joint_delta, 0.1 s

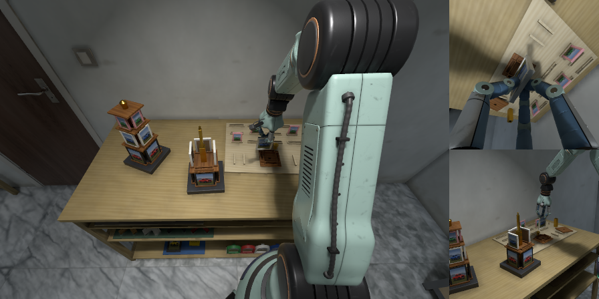R joints 36 23 106 6 37 -8, 415 -303 219, 14 -9 -99, 83 -54 17, 4, tips 0 -16 146, 6 3 146, -5 3 146. Torso joints 312. Base. Head -34 47. Camera 35 166 764, 56 -38 -74, -56 -83 0

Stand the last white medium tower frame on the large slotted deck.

R444438569490499553499t500516492i483490489m517489487 B500500500
